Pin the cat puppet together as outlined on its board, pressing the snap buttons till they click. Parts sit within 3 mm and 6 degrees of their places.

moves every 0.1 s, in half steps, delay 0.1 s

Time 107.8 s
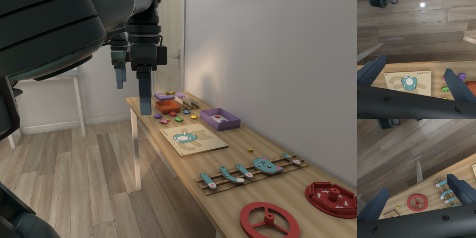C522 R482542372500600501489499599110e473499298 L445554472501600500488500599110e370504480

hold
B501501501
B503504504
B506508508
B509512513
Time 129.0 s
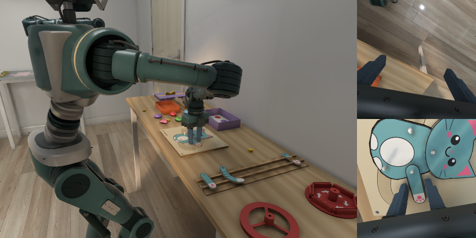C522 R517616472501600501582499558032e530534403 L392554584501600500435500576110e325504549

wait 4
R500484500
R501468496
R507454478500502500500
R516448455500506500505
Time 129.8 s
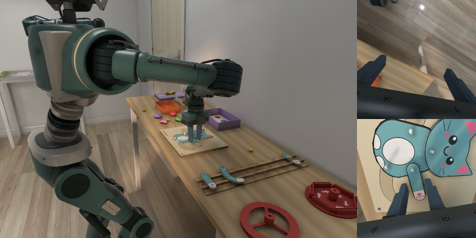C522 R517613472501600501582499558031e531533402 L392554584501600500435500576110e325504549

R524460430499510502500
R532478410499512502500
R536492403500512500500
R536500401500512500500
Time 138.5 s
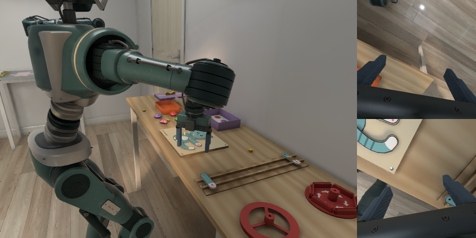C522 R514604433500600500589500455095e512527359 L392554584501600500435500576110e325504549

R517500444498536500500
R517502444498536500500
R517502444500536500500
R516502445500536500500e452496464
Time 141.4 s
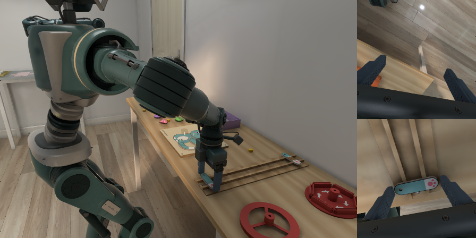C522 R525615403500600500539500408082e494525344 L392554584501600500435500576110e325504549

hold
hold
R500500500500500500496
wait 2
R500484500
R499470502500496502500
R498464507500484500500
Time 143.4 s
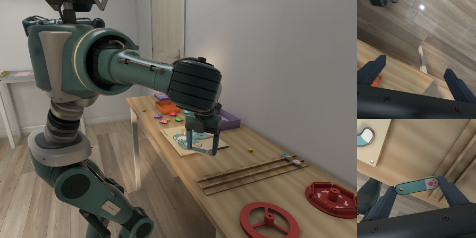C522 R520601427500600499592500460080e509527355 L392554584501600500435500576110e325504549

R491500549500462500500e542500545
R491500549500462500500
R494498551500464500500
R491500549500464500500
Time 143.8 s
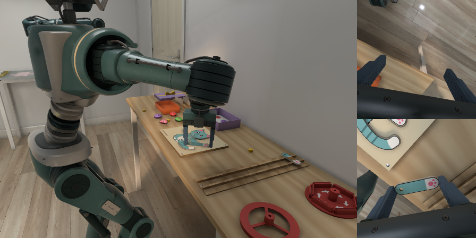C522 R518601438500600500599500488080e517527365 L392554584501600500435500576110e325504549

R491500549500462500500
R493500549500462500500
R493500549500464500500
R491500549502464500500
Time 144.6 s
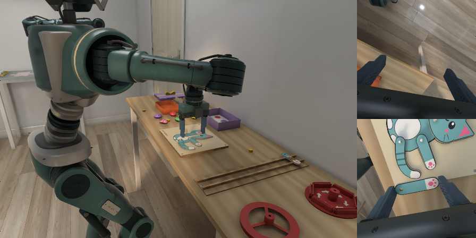C522 R514601462500600500588500548080e529528392 L392554584501600500435500576110e325504549

R494500551500462500500
R491500549500462500500
R491500549502464500500
R493500549502464500500
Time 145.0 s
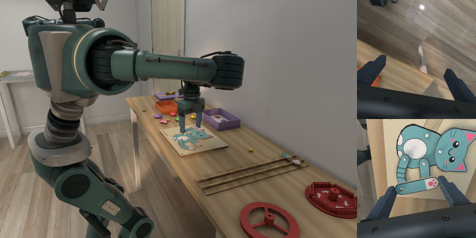C522 R511601473500600499571500571080e531528404 L392554584501600500435500576110e325504549

R493500549500462500500
R492500551500462500500
R492502551500464500500
R491504549500464500500
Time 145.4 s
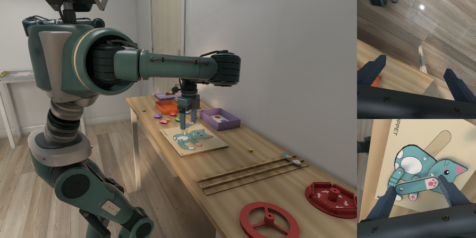C522 R510601483500600500551500586080e531529413 L392554584501600500435500576110e325504549

R493508547500462500500
R493516547502462500500e493500549
R494522543502464500500e492508543
R495528532500466500500e492514535
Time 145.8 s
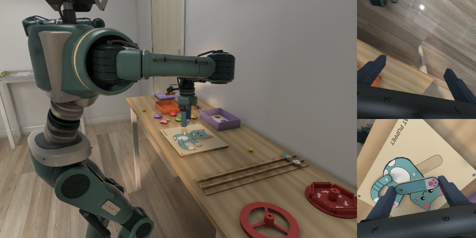C522 R508603494500600500524500597080e530529424 L392554584501600500435500576110e325504549

R495534524500470500500
R499528513500478500500
R501518504500484500500
R500510500
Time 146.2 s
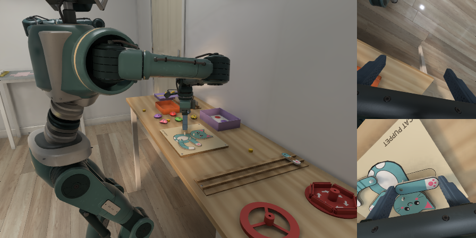C522 R507610499500600500501500600080e528533430 L392554584501600500435500576110e325504549

hold
hold
hold
R500502500
R498506499
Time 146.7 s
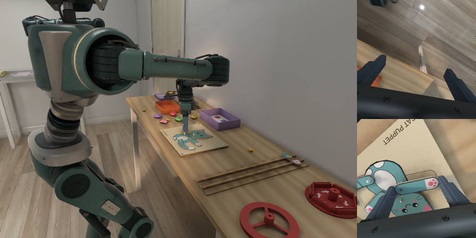C522 R507611499500600500498500600080e528533431 L392554584501600500435500576110e325504549

R495510497
R498510499
R500510500
R500510500
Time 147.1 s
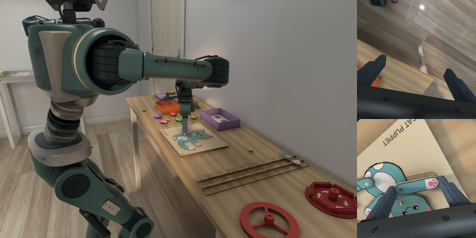C522 R506613499500600500498500600080e528534431 L392554584501600500435500576110e325504549

R500512500
R500512500
R500510500
R500510500
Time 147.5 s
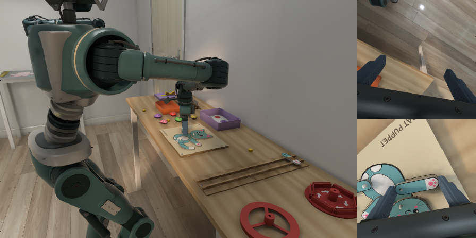C522 R506615499500600500498500600080e528535431 L392554584501600500435500576110e325504549

R500508500
hold
R500502500500500500510
hold
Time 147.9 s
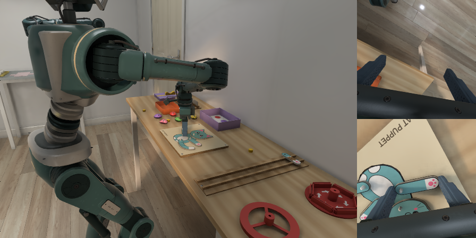C522 R506617499500600500498500600080e528536431 L392554584501600500435500576110e325504549

hold
hold
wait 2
R500488500
R499474502
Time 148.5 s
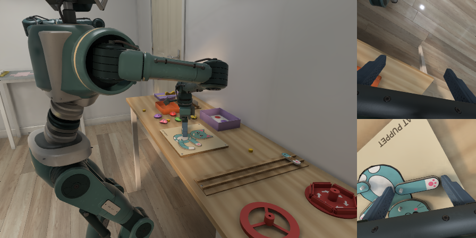C522 R506617499500600500498500600090e528536431 L392554584501600500435500576110e325504549

R495460512500494500500
R490450525500486500460
R476458547500478500460
R465472570500474500460
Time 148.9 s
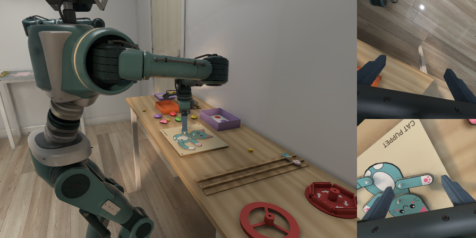C522 R505609502500600500493500600086e528533433 L392554584501600500435500576110e325504549

R460486580500472500460
R459496584500470500461
R459500584500470500500
R458500582500472500500
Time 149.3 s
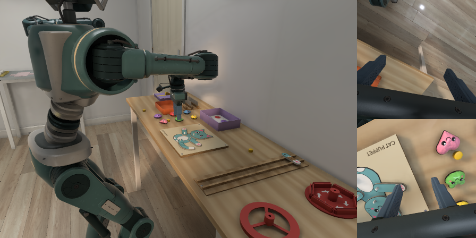C522 R496605518500600500472500596050e521532449 L392554584501600500435500576110e325504549

R462500573502476500500
R469500561502478500500
R480500544502484500500
R486500528502490500500
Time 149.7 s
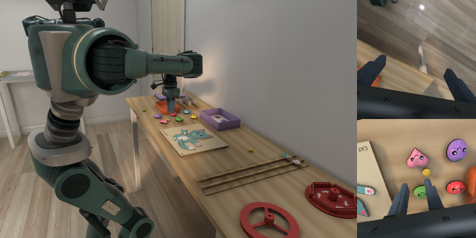C522 R488605534500600500454500589029e509534464 L392554584501600500435500576110e325504549

R493500514
hold
R502500500500500500500
hold
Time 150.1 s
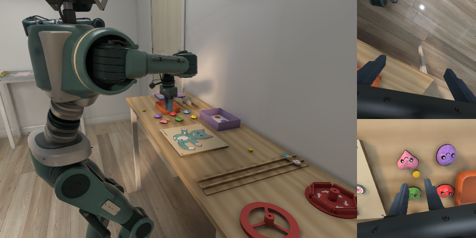C522 R486605538500600500450500586029e506534467 L392554584501600500435500576110e325504549

R500502500
R498508500
R496516499
R496530499
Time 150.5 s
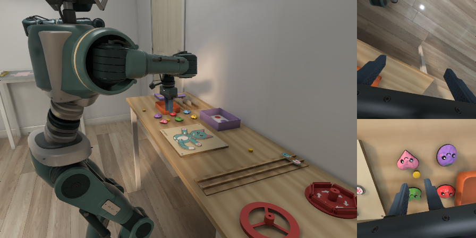C522 R485606538500600500450500586029e506535467 L392554584501600500435500576110e325504549

R498540500
R500544500
R500542500
R502532500
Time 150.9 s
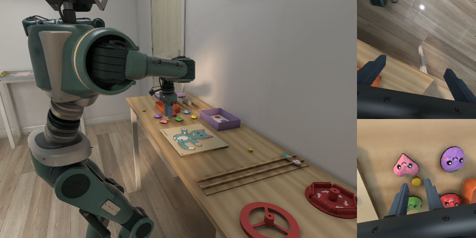C522 R485615538500600500450500586029e504539467 L392554584501600500435500576110e325504549

R502522500
R500512500
hold
hold
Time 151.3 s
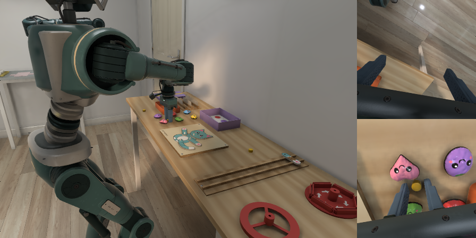C522 R485619538500600500450500586029e503542468 L392554584501600500435500576110e325504549

R500498500500498500470
hold
R500500500
hold
hold
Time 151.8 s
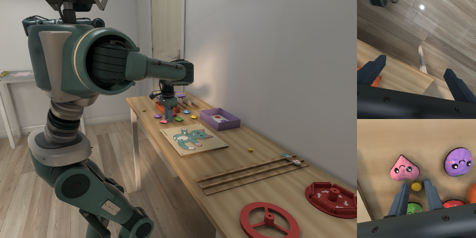C522 R485619538500600500449500586029e503542468 L392554584501600500435500576110e325504549

hold
hold
hold
hold
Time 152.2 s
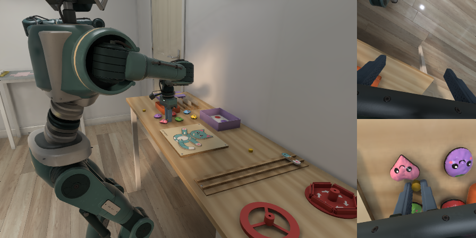C522 R485619538500600500449500586016e503542468 L392554584501600500435500576110e325504549

hold
R500486500
R500470500
R500448500
R503434495500504500500
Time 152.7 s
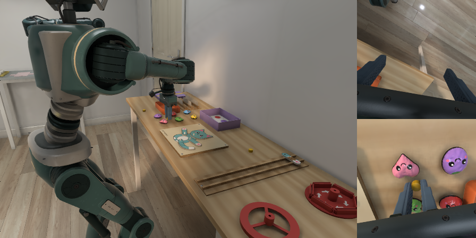C522 R485614538500600500449500586016e504540467 L392554584501600500435500576110e325504549

R516448463500514500500
R530472427498524500500
R540490410498532500500
R541498406498534500500
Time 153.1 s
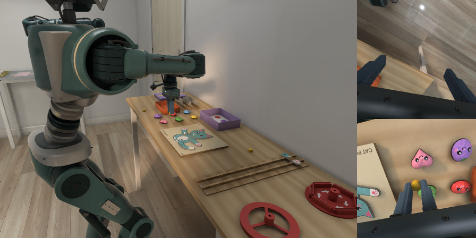C522 R490605527501600500461500592016e513533460 L392554584501600500435500576110e325504549

R539502406498534500500
R541502406500534500500e545486413
R541502406500536502500
R539502406499536502500
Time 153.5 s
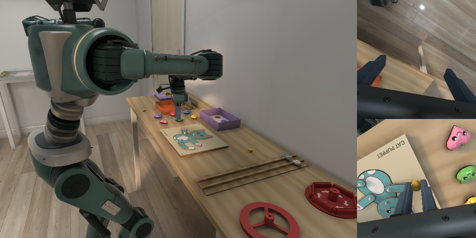C522 R499604507501600501486500599016e525531441 L392554584501600500435500576110e325504549

R539502406498534500500
R540504410498532500500
R536514419500530500500
R529522431500526500500
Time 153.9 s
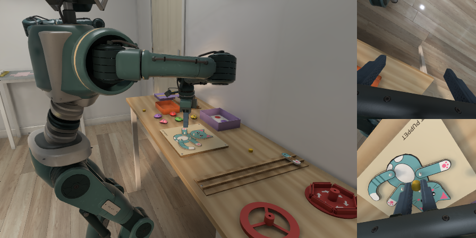C522 R509605487500600500512500599016e531530420 L392554584501600500435500576110e325504549

R518526457498520500500
R509524479498512500500
R504516493500506498500
hold
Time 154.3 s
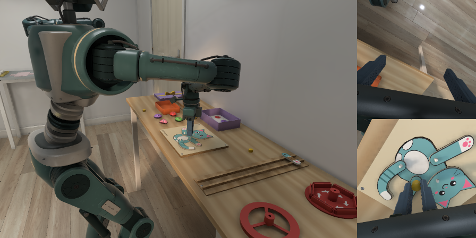C522 R512610479500600500525500597016e531532410 L392554584501600500435500576110e325504549

R500500500500500500500
hold
hold
R502504500
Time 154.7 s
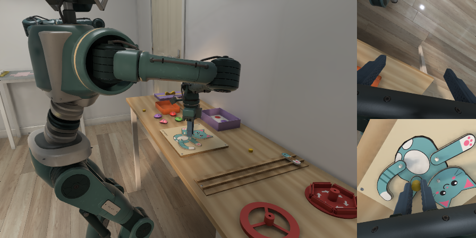C522 R512611478500600500525500597016e531532409 L392554584501600500435500576110e325504549

R504508499
R502510500
R500510500
R500512500
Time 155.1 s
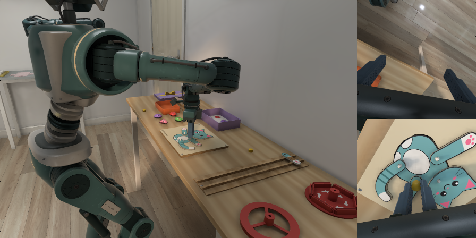C522 R513612478500600500525500597016e531533409 L392554584501600500435500576110e325504549

R500512500
R500510500
R500510500
R500512500
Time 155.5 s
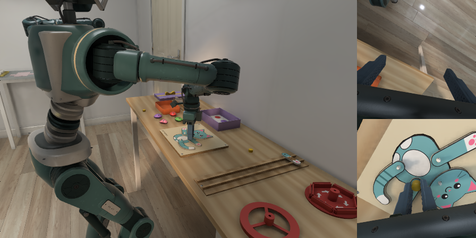C522 R513614478500600500525500597016e531534410 L392554584501600500435500576110e325504549

R500516500
R500522500
R500526500
R500530500
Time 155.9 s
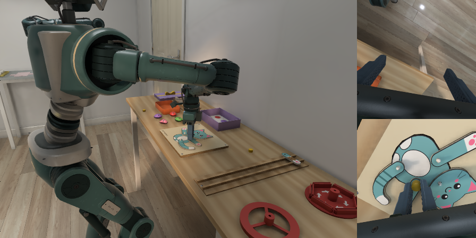C522 R513615478501600500525500597017e531534410 L392554584501600500435500576110e325504549

R502532500
R502498500
hold
R500500502
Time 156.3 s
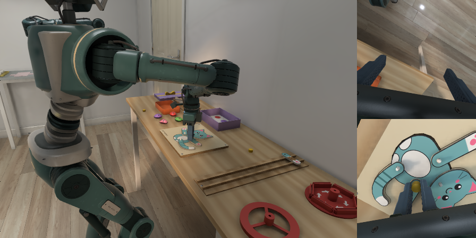C522 R513615479500600500525500597016e531535410 L392554584501600500435500576110e325504549

hold
hold
hold
R500498498
R500498498500500500514
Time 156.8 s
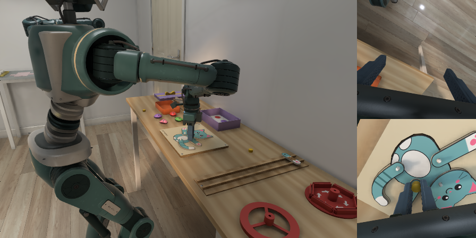C522 R513615479500600500525500597016e531535410 L392554584501600500435500576110e325504549

R500498500
hold
hold
R500498500
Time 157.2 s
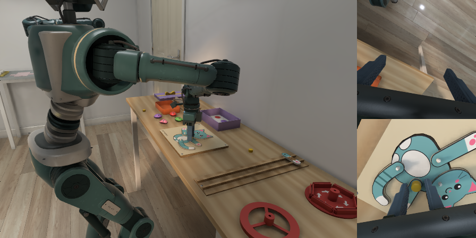C522 R513615478500600500525500597030e531534410 L392554584501600500435500576110e325504549

R500486500
R504472499500502500500
R523458492500510500500
R548454484500516500500
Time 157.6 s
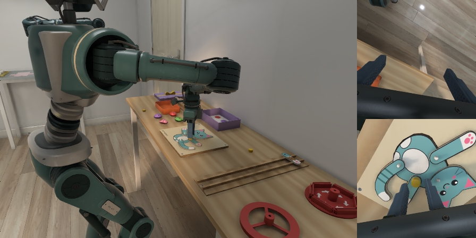C522 R514611478500600500527500596030e531533409 L392554584501600500435500576110e325504549

R572464476500522500500
R591482468500526502500
R599494466500526500500
R601498465500526500500
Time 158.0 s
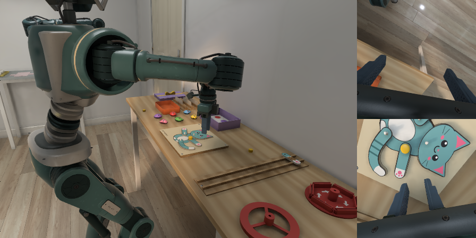C522 R531604472500600500543500590030e531529401 L392554584501600500435500576110e325504549

R601500465500528500500
R601500467500528498500e498496490
R601502467500526498500e500496502
R599504468500526498500
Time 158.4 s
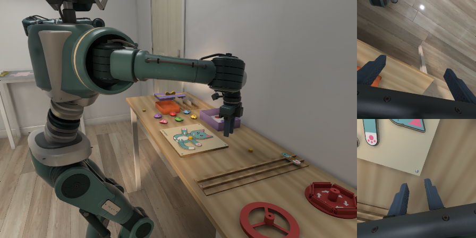C522 R556604464500600499563501578030e530529397 L392554584501600500435500576110e325504549

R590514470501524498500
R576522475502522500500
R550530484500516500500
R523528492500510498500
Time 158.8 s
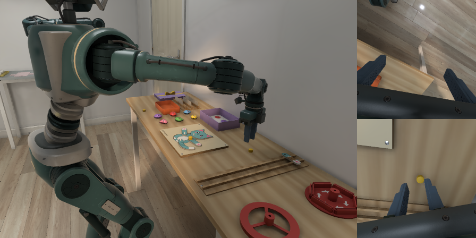C522 R572608459499600500574501567030e530531400 L392554584501600500435500576110e325504549

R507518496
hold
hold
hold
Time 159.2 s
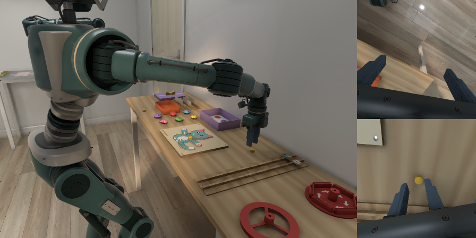C522 R574611459500600500576500565030e530533401 L392554584501600500435500576110e325504549

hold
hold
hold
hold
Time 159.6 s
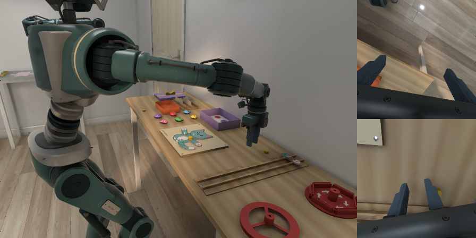C522 R574611459500600500576500565030e530533401 L392554584501600500435500576110e325504549

hold
R504498501500496500500
R508496500498490499500
R514496499497484497500
